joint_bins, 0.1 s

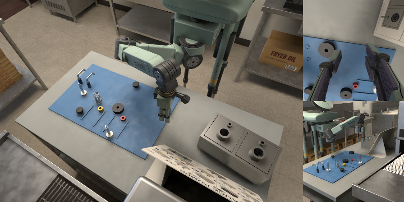R joints 48 109 -61 106 -62 110 -32, 626 69 1061, 0 1 -100, 98 18 0, 46. Torso joints 615. Base. Camera 1031 275 1774, -49 -33 -81, -50 86 -5

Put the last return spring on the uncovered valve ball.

141 129 126 129 128 126 116 98 128 128 128 128
